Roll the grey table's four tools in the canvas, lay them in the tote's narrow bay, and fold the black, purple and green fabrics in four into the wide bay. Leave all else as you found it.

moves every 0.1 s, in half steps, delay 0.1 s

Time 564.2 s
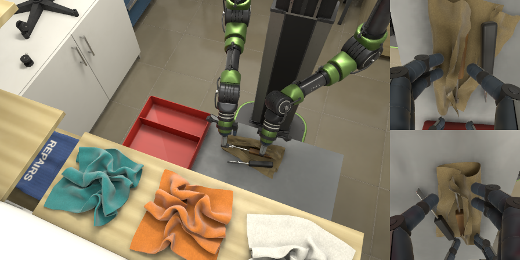C561 R517774394514599496536498593052t500465646i512534647m488534647e526701496 L551776384497600502467501405031t500525645i512476647m488477647e633702442

R491492505507500497500t500473500i500526500m500526500 L491494476504490499500
R491492505507500497500t500480500i500521499m500520499 L491494476505488497500
R491492507507498497500t500488499m500512499 L491494476505488497500
R491492507507498495500i500506499 L490494474505488497500
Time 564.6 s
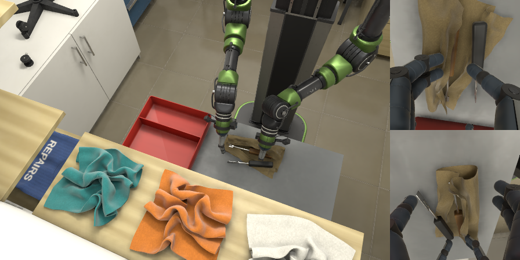C561 R515773394516599500535494593111t500435646i512563647m488563647e527701495 L549775380498600505474504404031t500525645i512476647m488477647e628703440

R493492509507498495500 L492498475504488499500
R495492509509498495500t500499500 L492500475504488499500
R496494512509498495500 L493508479505488497500
R498494512509498495500 L495512481505490495500
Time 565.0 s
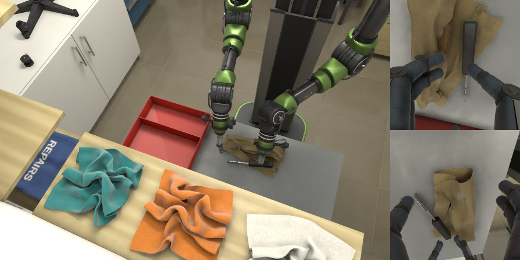C561 R513772396519598505534489593117t500432645i512567647m488566647e527701493 L547775375499600508481507402031t500525645i512476647m488477647e622702436

R500496512509498495500 L496518483505492495500
R500496512509498495500 L498520486503492494500
R502496512511500496500 L500524488503494496500
R502496512511500496500 L499524492502496498500
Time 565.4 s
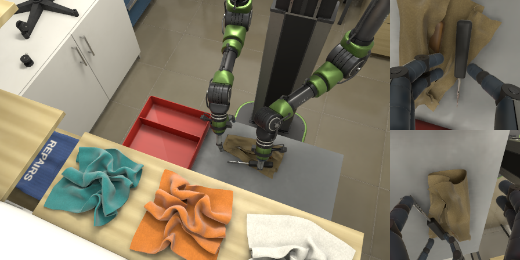C561 R513771398523597510532482593118t500432645i512567647m488566647e527702492 L546778372502599510487511401031t500525645i512476647m488477647e617702432

R504496513513498496500 L501526496502498498500
R506498511513498496500 L500526498
R506498511513498496500 L500524500
R507498509511498496500 L502520500
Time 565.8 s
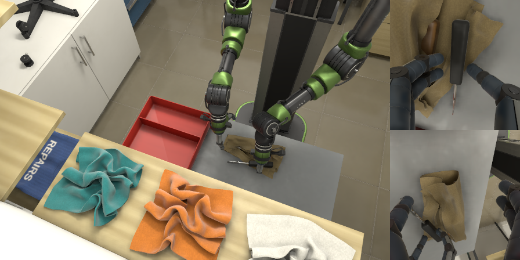C561 R514771400525595518531475592118t500432645i512567647m488566647e527702490 L546783371503599512488512401031t500525645i512476647m488477647e614701430

R505498507508498497500 L502514502
L502508502
hold
hold
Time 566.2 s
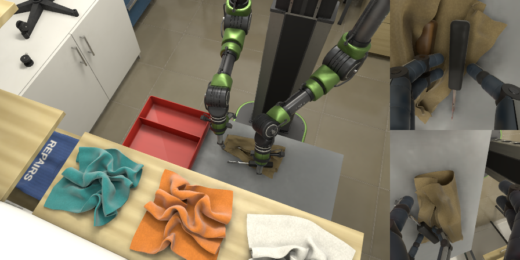C561 R515771401526594522530470591118t500432645i512567647m488566647e526702488 L546786371503599512488512401031t500525645i512476647m488477647e614701430

R502500502
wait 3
L502502500493498503500t500499500i500501500m500501500
L504504501489498504500t500494499i500505499m500505499
Lt500497500i500503500m500503500
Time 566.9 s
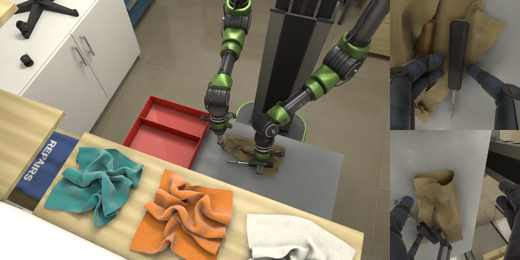C561 R515771401526594523530470591118t500432645i512567647m488566647e526702488 L546786371502599510489510401031t500525645i512477647m488477647e614701430

Lt500490500i500511500m500510500
Lt500495499i500504499m500504499
Lt500486494i500511496m500511496
Lt500479490i500516493m500516493
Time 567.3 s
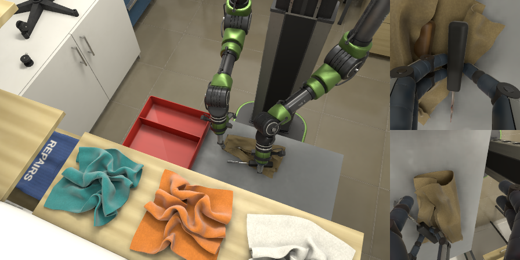C561 R515771401526594523530470591118t500432645i512567647m488566647e526702488 L547787371501600507489507401019t500519645i512482647m488483646e615701431

Lt500479490
Li500517494m500516494
hold
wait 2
R504498501502500500500 L500490502
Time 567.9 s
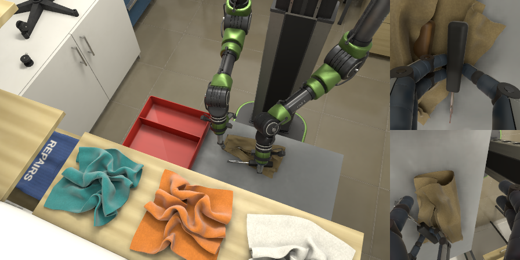C561 R515771401526594523530470591118t500432645i512567647m488566647e526702488 L547787371501600507489507401016t500517644i512483646m488483646e615701431

R506498501504498503500 L500482500
R510498499505498505500 L500472500
R514500500505500505500 L502468498
R516502498505500505500 L505464495
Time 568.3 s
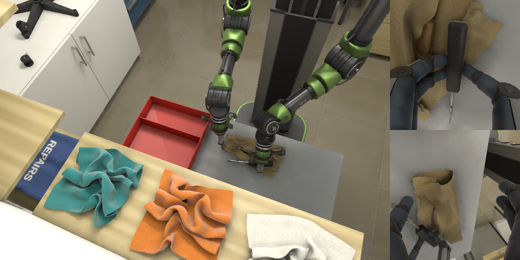C561 R515771401525594525529468590118t500432645i512567647m488566647e526702487 L546784371501600507489507401016t500517644i512483646m488483646e616702431

R516502498503500505500 L509466491498502502500
R516502498503500505500 L516472486
R518502499503500505500 L521478481
R518502499505500505500 L526486476500502502500
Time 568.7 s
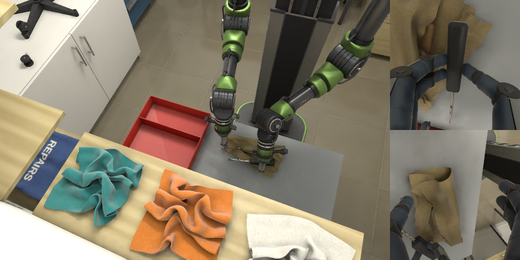C561 R518771401523594527530467589118t500432645i512567647m488566647e525702486 L548778369500600506488506401016t500517644i512483646m488483646e618702433

R516504498503500505500 L526490474
R514506498503500505500 L528492474497504504500
R514508500503500505500 L528494476
R514508500 L530494476497502504500
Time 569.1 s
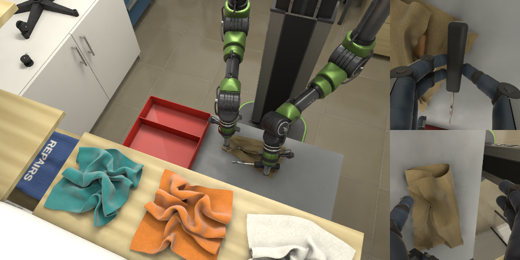C561 R521772400520593530531465588118t500432645i512567647m488566647e525702484 L552776364499600506487506401016t500517644i512483646m488483646e620702433

R514510500502500502500 L528494476497502504500
R512510500502500502500 L528494474
R508512499 L528494476498504502500
R506512501 L528494476497504504500
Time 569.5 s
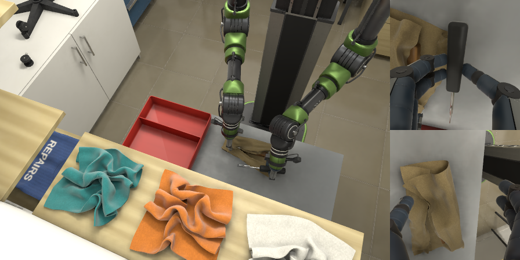C561 R523774400518593531532464588118t500432645i512567647m488566647e524702483 L557776360497600505485504401016t500517644i512483646m488483646e622702434

R506514501 L530496476497504504500
R506514503 L530498478495504503500
R504514503 L529498480495504503500
R504512503 L525498483495504503500
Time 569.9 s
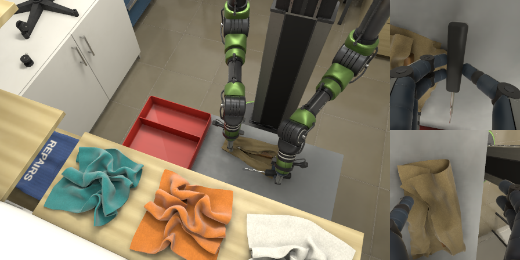C561 R524777400518593532532464588118t500432645i512567647m488566647e524702482 L561775355495600504483503402016t500517644i512483646m488483646e623702434

R502508502 L520498487
R502504502 L511498494
hold
L502498500
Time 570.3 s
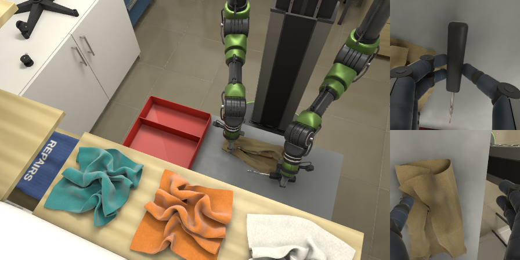C561 R524779400518593532532464588118t500432645i512567647m488566647e524702482 L565775352493600502481501402016t500517644i512483646m488483646e624702435

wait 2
R504500499
R508500497
R515500494
R519500493502500502500
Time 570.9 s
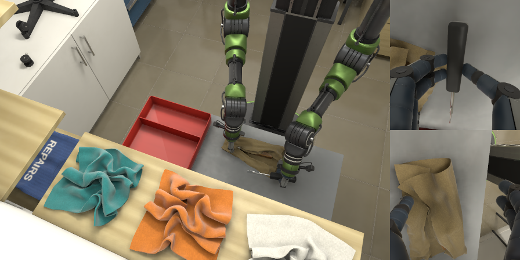C561 R525779399518593532532464588118t500432645i512567647m488566647e524702482 L565775352493600502481501402016t500517644i512483646m488483646e624702435

R521502493
R519502493
R517506494500500502500
R513510496
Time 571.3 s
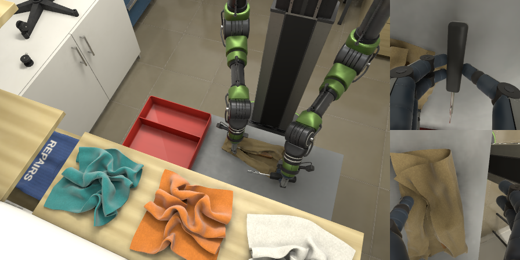C561 R528779398517593532533464587118t500432645i512567647m488566647e524703480 L565775352493600502481501402016t500517644i512483646m488483646e624702435

R508514499
R504512499
R501506496
R499502494
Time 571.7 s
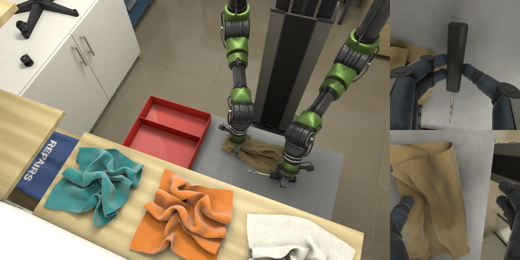C561 R530781397516593532533464587118t500432645i512567647m488566647e524703478 L565775352493600502481501402016t500517644i512483646m488483646e624702435

R495500491
R496500487
R494502485
R494502483
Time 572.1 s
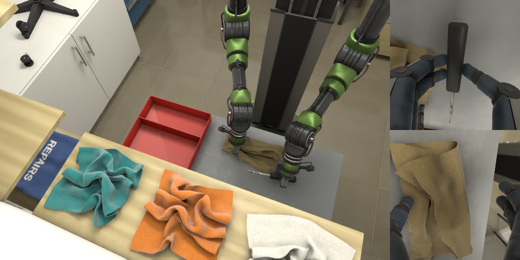C561 R529782395516593532533464587118t500432645i512567647m488566647e524702477 L565775352493600502481501402016t500517644i512483646m488483646e624702435

R492502485
R492502485
R492502485
R494502485
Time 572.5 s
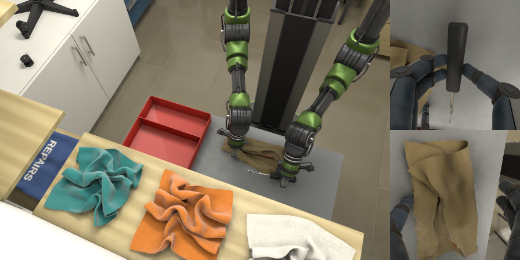C561 R528782392516593532533464587118t500432645i512567647m488566647e524702473 L565775352493600502481501402016t500517644i512483646m488483646e624702435

R494500485
R492500483
R492500483
R492500485
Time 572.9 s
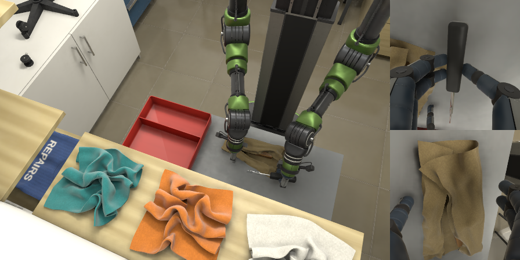C561 R526783389516593532533464587118t500432645i512567647m488566647e524702470 L565775352493600502481501402016t500517644i512483646m488483646e624702435

R492500485
R492500485
R492500483
R492500485
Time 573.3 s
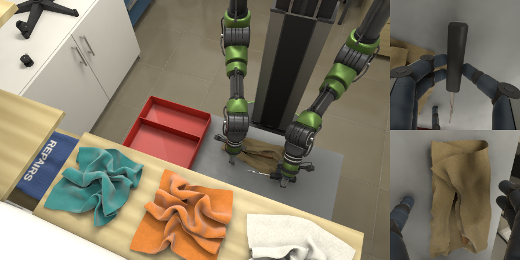C561 R525783386516593532533464587117t500432646i512567647m488566647e524702467 L565775352493600502481501402016t500517644i512483646m488483646e624702435

R492500485
R492500485
R494500487
R495498491t500498500
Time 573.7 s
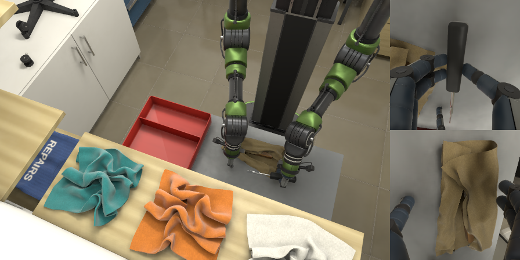C561 R523783383516593532533464588117t500433646i512567647m488566647e524701464 L565775352493600502481501402016t500517644i512483646m488483646e624702435

R499494496
R500486500t500498499
R500478500
R500472502t500501500
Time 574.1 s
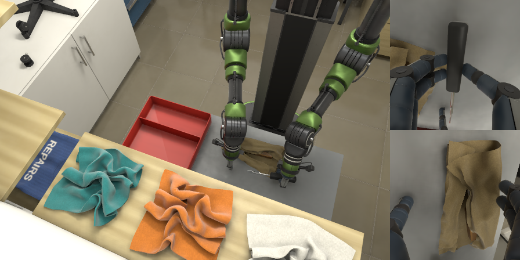C561 R523782381516593532533464587118t500431646i512567647m488566647e523701463 L565775352493600502481501402016t500517644i512483646m488483646e624702435

R500474502
R500480502
hold
hold
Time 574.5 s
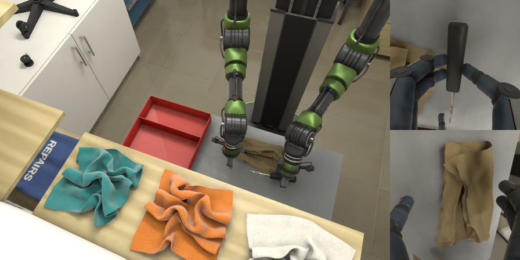C561 R523778381516593532533464587118t500432645i512567647m488566647e523701464 L565775352493600502481501402016t500517644i512483646m488483646e624702435

R502498502 Lt500481492i500517493
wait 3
R500498502
hold
R500498502
hold
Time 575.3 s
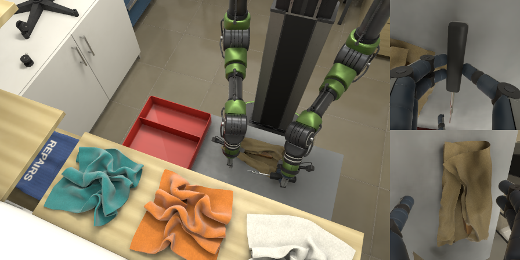C561 R523777382516593532533464587118t500432646i512567647m488566647e523701464 L565775352493600502481501402016t500517644i512483646m488483646e624702435

hold
R510498503 L506498499
R518498503 L515498496500498502500
R530496500500500502500 L525496492502496502500
R537496497502500502500 L532496489502494502500
R543496496 L536496487502494502500
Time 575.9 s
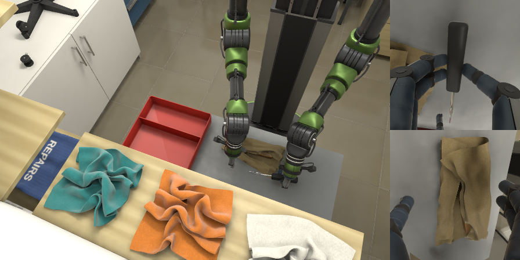C561 R525777382516593532533464587118t500432646i512567647m488566647e524701464 L567775351493600502482501402016t500517644i512483646m488483646e625702436

R543496498502500502500 L538496487502494502500
R543496498 L538496487502494502500
R543496498500500502500 L538496487500492502500
R543496498500500502500 L536496487500492502500
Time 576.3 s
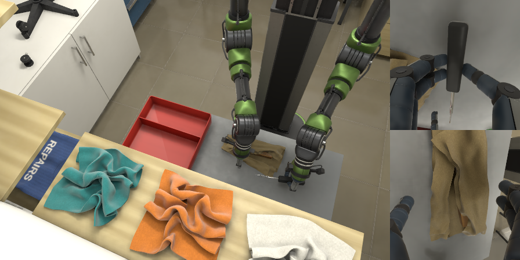C561 R533777381514593533533464587118t500432646i512567647m488566647e525701462 L574774348491600503486502401016t500517644i512483646m488483646e626702437

R542498500 L536496489500494502500
R542500502 L538496489502494502500
R542500502 L538496491
R542500502500500500500 L540496492502494500500
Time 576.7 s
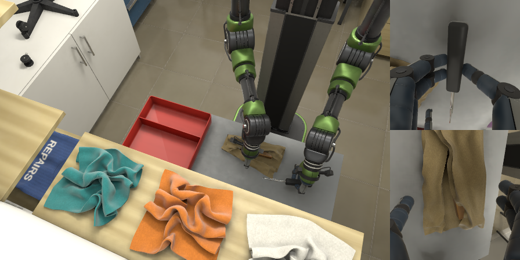C561 R540776380513593533534464587118t500432646i512567647m488566647e527701461 L580774346489599503490502401016t500517644i512483646m488483646e626703438

R542500502 L538496491502494500500
R542502502 L540498492502494500500
R542502502 L538498491500494502500
R542504502 L537498493500494502500
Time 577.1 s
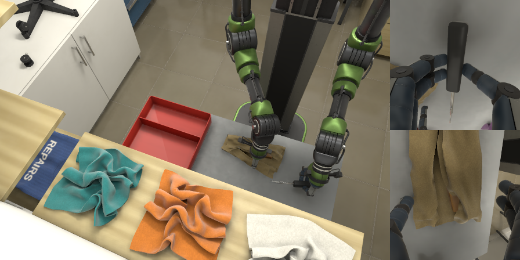C561 R548777380513593533534464587118t500432646i512567647m488566647e528700460 L587774344489599504493503400016t500517644i512483646m488483646e627703438

R540508504 L537496493500494502500
R530518504 L539496494502494500500
R518528505 L537496493502494500500
R510528503 L531496496502492500500
